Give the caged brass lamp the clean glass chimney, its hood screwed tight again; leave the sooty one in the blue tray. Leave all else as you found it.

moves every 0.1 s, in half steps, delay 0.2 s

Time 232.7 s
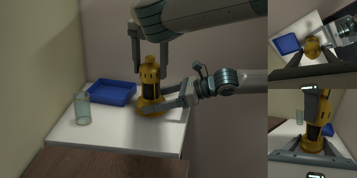C526 R504661547408535520522500598099e651631532 L508635546500600500578500437084e514561462

L501498497500662500500
L501498497500660500500
L501498497500660500500e494480502
L501498497500650500500
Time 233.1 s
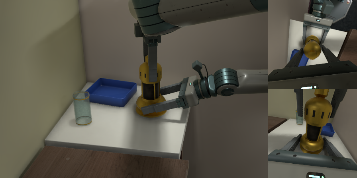C526 R504661547408535520522500598099e651631532 L508635546499600500503500400084e513557462

L501498497500608500500
L501498497500562500500
L501498497
hold
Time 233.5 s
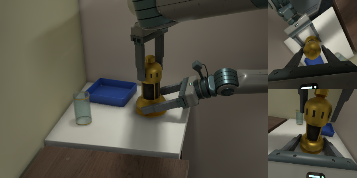C526 R504661547408535520522500598099e651631532 L508635546499600500439499421084e512554462

hold
hold
L501498497500500500460
L501498497500500500460
L501498497500500500460
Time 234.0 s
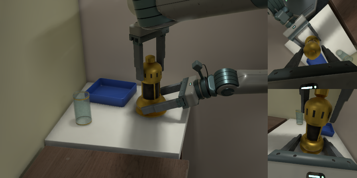C526 R504661547408535520522500598099e651631532 L508635546499600500430500429084e512554462

L501498496500500500490
L501498496500490500490
L501498496501448497490
L501498496501402497500e502508499
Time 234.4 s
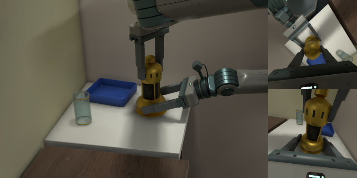C526 R504661547408535520522500598099e650631532 L508635546499600500430500428071e512554462

L501496496502366499500
L501496497502348499500
L501496497502340499500
L501496497502338499500
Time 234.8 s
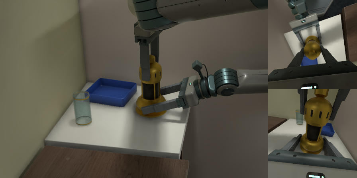C526 R504661547408535520522500598099e651631532 L508635546500600500472500404071e512555462

L499496498502338499500e506520498
L499496498502340499500
L499496498503340501500
L499496498501340502500
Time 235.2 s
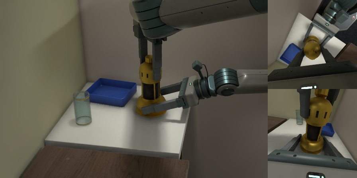C526 R504661547408535520522500598099e651631532 L508635546500600499555500417071e513559462

L499496498501338502500
L499496498501338502500e513524500
L499496498501338502500
L499496498501340502500
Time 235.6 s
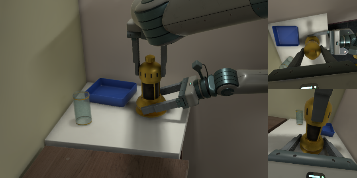C526 R504661547408535520522500598099e651631532 L508635546500600500599500487071e514562462

L499496498501340502500
L499496498501338502500e516526505
L499496498501338502500
L499496498498338501500
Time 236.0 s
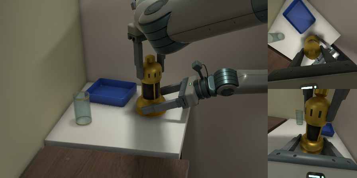C526 R504661547408534520522500598099e650631532 L508635546500600500574500567071e517567461

L499496498498340501500
L499496496498340501500
L499498496498340501500e526530509
L501498496498338501500
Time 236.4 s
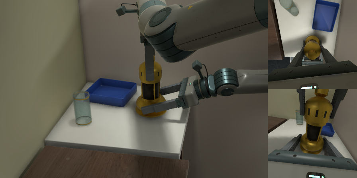C526 R504661547408535520522500598099e650631532 L508635546500600500497500600071e520572462

L501498496500338500500
L501496496500350500500e527526512
L501492496500392500500
L501488496500438500500
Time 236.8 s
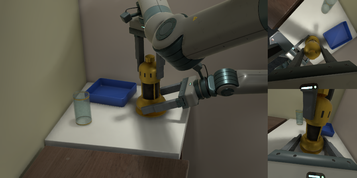C526 R504661547408534520522500598099e650631532 L508635546500600500422500562071e524577463

hold
L501492497
hold
hold
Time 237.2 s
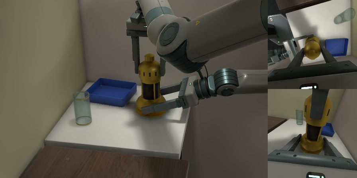C526 R504661547408534520522500598099e650631532 L508634546500600500405500531071e526579464

hold
L501496497500500500500
L501490497
L501468497500504500500
L495446491500510500500
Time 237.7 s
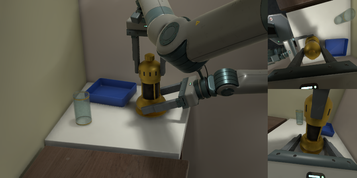C526 R504661547408535520522500598099e650631532 L508634546500600500405500530071e526579464

L471440474500524500500
L439450448500540500500
L406476421500554500500
L385506402500566500500e432478417
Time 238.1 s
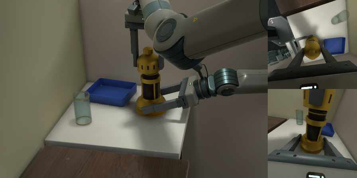C526 R504661547408535520522500598099e650631532 L506627545500600500407500537071e524577464

L380544400500576500500
L391578409500584500500
L422616432500582500500
L451638457500576500500
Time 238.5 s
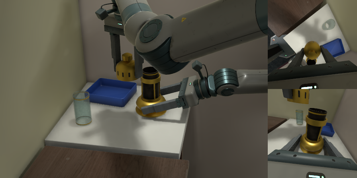C526 R504661547408535520522500598099e651631532 L489629531500600500426500567071e515574452

L478640476501560502500
L492622488501544502500
L498594494501528502500
L501570497
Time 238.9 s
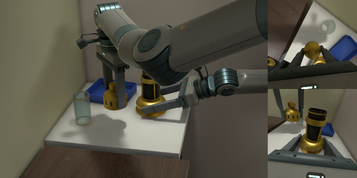C526 R504661547408535520522500598099e651631532 L481649524501600500456501590071e514577446

L501552497
L501542497
L501534497
L503526497
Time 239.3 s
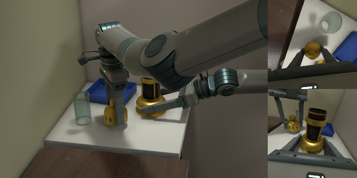C526 R504661547408535520522500598099e651631532 L480661524500600500465501594071e517581448

hold
hold
L501500497
hold
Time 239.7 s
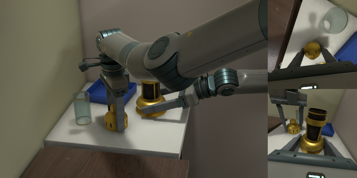C526 R504661547408535520522500598099e651631532 L481665524500600500465500594071e519583449

hold
L501500497500500500515
Le497492505
hold
L501478497
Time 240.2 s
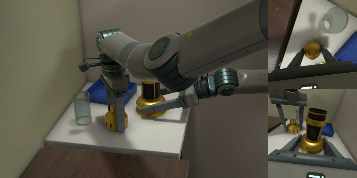C526 R504661547408535520522500598099e650631532 L480665524500600500465500594072e519583449

L501452497
L499410498501510504500
L500370500503524510500
L507348508508550518500e448456449
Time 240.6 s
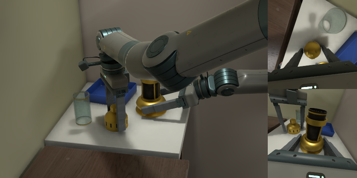C526 R504661547408535520522500598099e651631532 L481665524500600500465500594086e518582448

L521342521512578530500
L543360537514598538500
L568382556514610544500
L595408575513614546500
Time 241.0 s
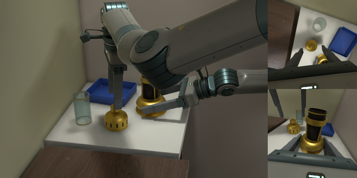C526 R504661547408535520522500598099e651631532 L481643525492600505486494599086e511576441

L619430592513614548500e490474507
L621460592512604544500
L607496579510590539500
L576528554507564527500
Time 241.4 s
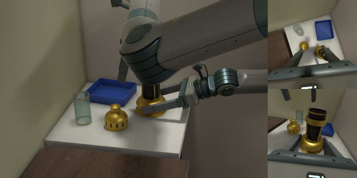C526 R504661547408535520522500598099e651631532 L493626536475594522546492589086e507572437

L545544530
L523546512502518508500
L509538503
L504524499
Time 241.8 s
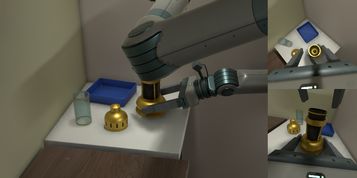C526 R504661547408535520522500598099e650631532 L506627546470589536576499565086e508572439

hold
hold
hold
hold
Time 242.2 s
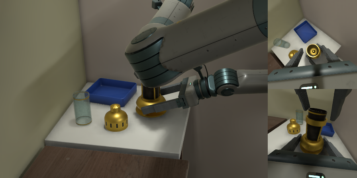C526 R504661547408535520522500598099e650631532 L507633547470588538579501561086e509575439

L502498499500498500461
hold
hold
L501498497500500500500
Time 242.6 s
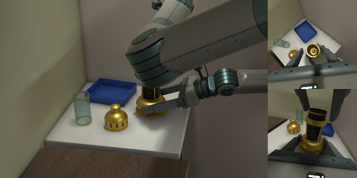C526 R504661547408535520522500598099e650631532 L507633547470588538579500561069e510575439

L501492497
L501470497
L501442497500500500495
L501416497e479454507
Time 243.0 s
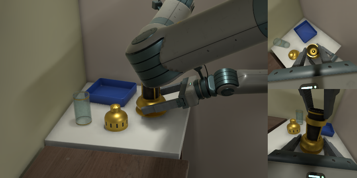C526 R504661547408535520522500598099e650631532 L507633547470588538579500561051e510575439

L499400498e475444508
L499392498e474438510
L491394505
L467414523
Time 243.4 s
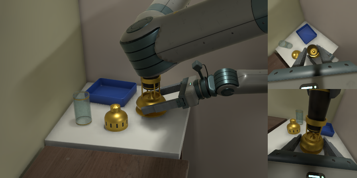C526 R504661547408535520522500598099e650631532 L507623547470588538579500561051e507570440

L438442543
L404476566
L383506581
L375534588503502501500e527484571
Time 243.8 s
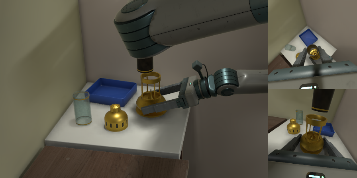C526 R504661547408535520522500598099e650631532 L503609550471588537579500561051e504561443

L380560584e537494576
L403584564
L432598543
L460594521
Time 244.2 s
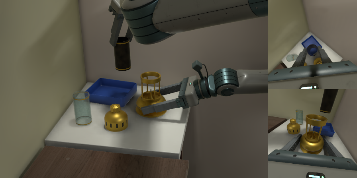C526 R504661547408535520522500598099e651631532 L483614565472588537580500560051e508558453

L482578508
L494554502
L499536498
hold
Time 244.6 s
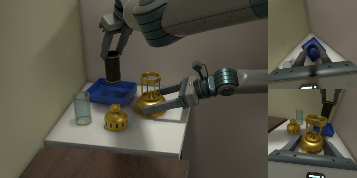C526 R504661547408535520522500598099e651631532 L476628569471588538580500560051e514562460

hold
hold
hold
L501502497
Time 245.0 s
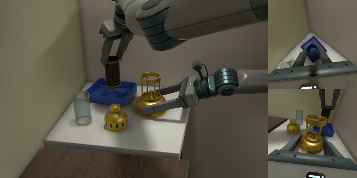C526 R504661547408535520522500598099e651631532 L476631569471588538580500561051e515565461

L501518497
L501536497
L501546497
L501546497
L501542497
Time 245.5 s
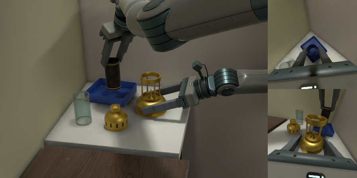C526 R504661547408535520522500598099e651631532 L476634570471588538580500561051e516566461

L503536495
L503528495
L501518497
L501510497
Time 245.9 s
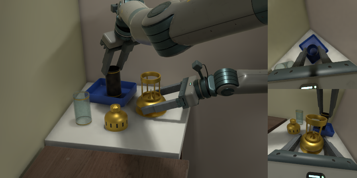C526 R504661547408535520522500598099e651631532 L476641570471588538580500561051e518569463

L501504497
hold
hold
L501502497500500500533
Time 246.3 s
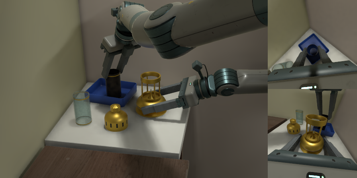C526 R504661547408535520522500598099e651631532 L476644570471588538580500561051e519570463

hold
hold
hold
L503484495
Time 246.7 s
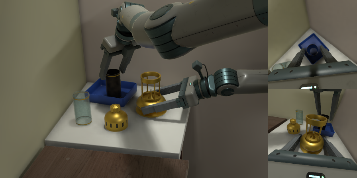C526 R504661547408535520522500598099e651631532 L476644569470588538580501561084e520571463

L501460496e484478495
L489440478500498500500
L472428450499492498500
L453436416499488498500
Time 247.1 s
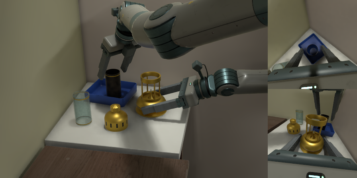C526 R504661547408535520522500598099e651631532 L476643569470587538580501560084e519570463

L438456390499484496500
L426476372499482498500
L421490363499482498500e451500392
L425496369497484499500e459498398
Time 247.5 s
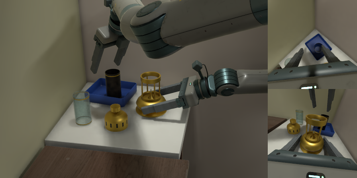C526 R504661547408535520522500598099e651631532 L470633560469588536576500564084e511566452

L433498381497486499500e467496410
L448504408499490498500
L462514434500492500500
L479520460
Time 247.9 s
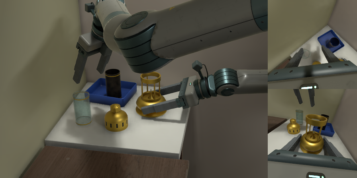C526 R504661547408535520522500598099e651631532 L459632542467588533571500571084e504566436

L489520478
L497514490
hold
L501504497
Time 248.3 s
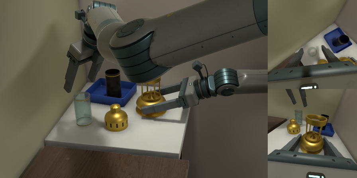C526 R504661547408535520522500598099e651631532 L453634532466588532568500573084e503568429

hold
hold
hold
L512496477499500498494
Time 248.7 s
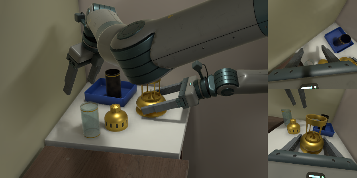C526 R504661547408535520522500598099e651631532 L453636531465588532568500574084e503568429

L521496453
L533496425
L541500410499498498500
L537516419
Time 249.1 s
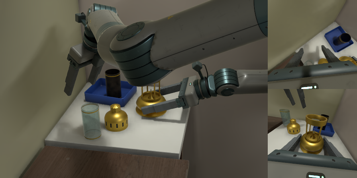C526 R504661547408535520522500598099e651631532 L454636529466589531568500574084e503569427

L529530438497498497500e502516447
L518542465e507516475
L509542482497500499500e506514492
L506534494
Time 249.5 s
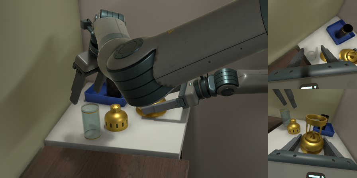C526 R504661547408535520522500598099e651631532 L460638517466589531567500574078e502572413

L503524497
L501514497
hold
hold
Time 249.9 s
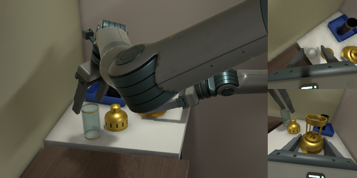C526 R504661547408535520522500598099e651631532 L461643515467589530567500574078e503574412

hold
L502498499
hold
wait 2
L503470497
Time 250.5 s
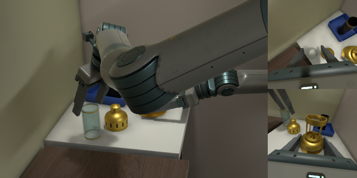C526 R504661547408535520522500598099e651631532 L460645515467589530567500574078e503574412

L505448494
L508450485
L513476475500498500500
L511508475
L508530485
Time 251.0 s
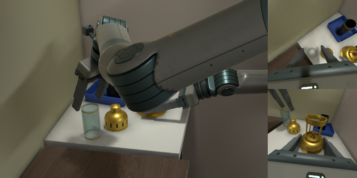C526 R504661547408535520522500598099e651631532 L461641514467589530567500574078e502572411

L504534492
L503528497
L502516499
L502508499
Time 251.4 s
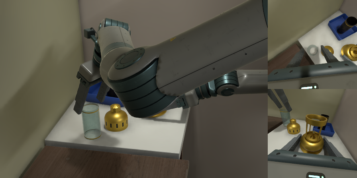C526 R504661547408535520522500598099e651631532 L462642511467589530567500575078e503574409

hold
hold
hold
hold
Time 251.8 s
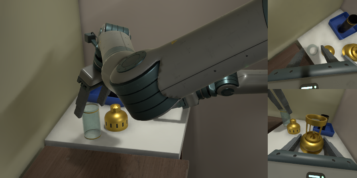C526 R504661547408535520522500598099e651631532 L462645511466589530566500575078e504575409

L502498499500500500469
hold
hold
hold
hold
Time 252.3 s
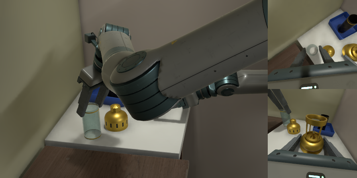C526 R504661547408535520522500598099e651631532 L462645511467589530567500575051e504575409

L501498497500500500495
L501484497
L501460497
L505424503e482462497
L513388508500502500500e475444500
L524364517500504500500e471434507
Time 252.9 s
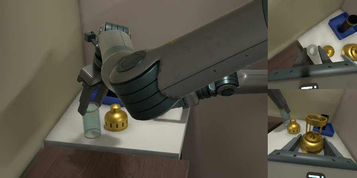C526 R504661547408535520522500598099e651631532 L462643511467590530567500575051e503575408

L538354528500506500500e472430517
L560362544500508500500
L581382563500510500500
L603412579500510500500
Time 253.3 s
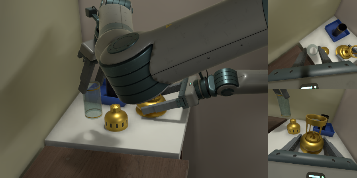C526 R504661547408535520522500598099e651631532 L465625513467589530568500574051e499566409

L617444591500510500500
L628470598500508500500e514494603
L631484601500508500500
L625490597500508500500
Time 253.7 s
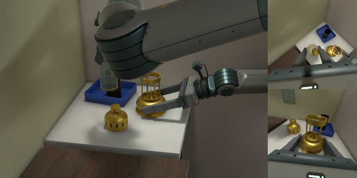C526 R504661547408535521522500598099e650631532 L476610523468589532571500571051e498560419

L614494588
L596500570500506500500
L571508551
L546512532
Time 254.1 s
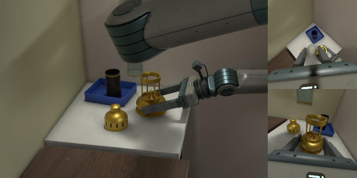C526 R504661547408535520522500598099e650631532 L496608538469589533574501567051e501560436

L526514517502502499500
L514512506
hold
hold
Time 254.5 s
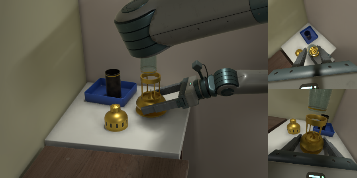C526 R504661547408535520522500598099e650631532 L507609547470589533575501566051e505562444

L502500499
hold
hold
L501498497
hold
